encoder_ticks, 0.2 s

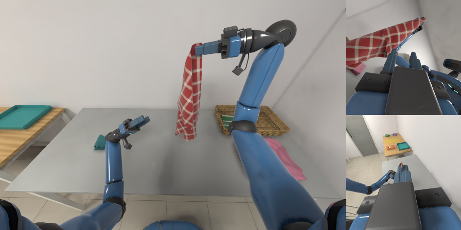R joints 11 69 101 85 -101 -15, 567 -91 1500, 25 95 -21, 97 -23 9, 2. L joints 15 14 99 122 -83 -10, 528 142 1199, 13 -84 53, -61 35 71, 36. Torso joints 668. Base. Head 0 42. Camera 114 0 1601, 74 0 -67, 0 -100 0
2177,2839,3199,3013,895,1880,2,2220,2212,3172,3433,1108,1931,36,668,0,0,2048,2048,2526

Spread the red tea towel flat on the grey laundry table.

2177,2839,3199,3013,895,1880,0,2220,2212,3172,3433,1108,1931,36,668,0,0,2048,2048,2528
